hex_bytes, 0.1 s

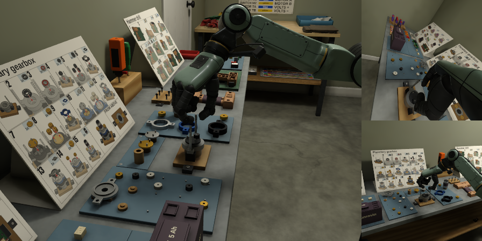R 35 342 741, -5 100 -5, -78 -7 -63, 9, tips 22 36 129, 24 77 130, 7 52 90, -13 48 80. Camera 437, 0 42 91, 100 0 0

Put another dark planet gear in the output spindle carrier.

89088D8088007F18C6EB7800800800800800800800800800800800800
